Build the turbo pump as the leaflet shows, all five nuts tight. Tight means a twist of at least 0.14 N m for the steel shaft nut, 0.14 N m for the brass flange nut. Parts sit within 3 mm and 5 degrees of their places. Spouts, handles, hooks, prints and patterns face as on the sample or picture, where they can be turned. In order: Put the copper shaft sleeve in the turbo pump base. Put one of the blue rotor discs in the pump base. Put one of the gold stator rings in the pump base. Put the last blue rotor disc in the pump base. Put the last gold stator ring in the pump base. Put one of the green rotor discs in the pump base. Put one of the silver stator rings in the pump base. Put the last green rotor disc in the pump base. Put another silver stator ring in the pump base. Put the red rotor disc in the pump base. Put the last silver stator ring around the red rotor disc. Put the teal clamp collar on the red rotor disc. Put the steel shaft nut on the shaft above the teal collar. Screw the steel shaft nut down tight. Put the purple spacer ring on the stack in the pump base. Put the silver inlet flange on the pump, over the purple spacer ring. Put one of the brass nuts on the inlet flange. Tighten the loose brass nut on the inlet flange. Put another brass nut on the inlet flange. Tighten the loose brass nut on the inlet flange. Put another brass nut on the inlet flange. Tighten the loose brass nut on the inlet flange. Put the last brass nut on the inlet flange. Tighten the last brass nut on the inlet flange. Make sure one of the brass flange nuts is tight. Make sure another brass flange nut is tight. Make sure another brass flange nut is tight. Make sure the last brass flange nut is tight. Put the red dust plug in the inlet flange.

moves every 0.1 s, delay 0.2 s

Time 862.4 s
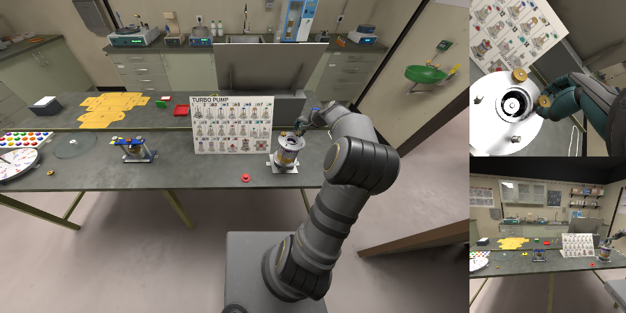C550 R576621392499600504494496600020t512523604i521556605m505556605e556554295 E500550

R499500501500559499500i498490497e445509517
R500500501500562498500t503512496i498491497m499493497
R500500501500567498500t503510497i499493498m499495498
R500499501499572497500t504509498i499494498
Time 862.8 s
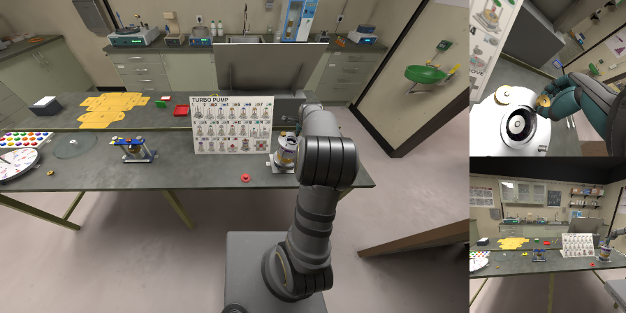C550 R576621392501600504558497582019t512524604i520556605m506556605e541552295 E500550

R500499501499575497500t503511497i499492498
R500499501499570498500t502515496i498491498m500494498
R500499501500561498500t502516495m500495498
R500500500499544499500
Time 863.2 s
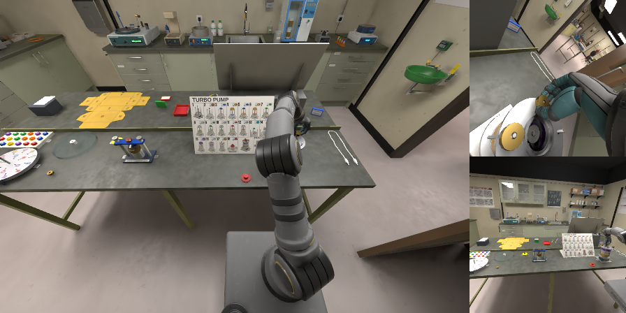C550 R577620392504600501599496515020t513523604i520555605m505555604e526564308 E500550

R500500500499525499500t503513497i499493498m500496499
Rt503512497i499494498m500497499
Rt503510497i500495498
Rt502508498m501498499
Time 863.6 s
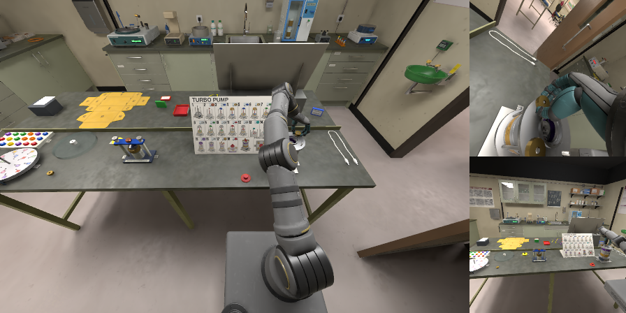C550 R576620392505600499594495467020t512523604i519555605m505555605e532581321 E500550

Rt502507499i499495499
Rt501506499i499496499m500498499
R501500500500499500500t500502500i500499500m499499500
R501500500500498500500t500500499i500501500m499500500
R500499500500495500500t500499500i500502500m500501500
R500497500500490500500t500498500i500502500m500502500
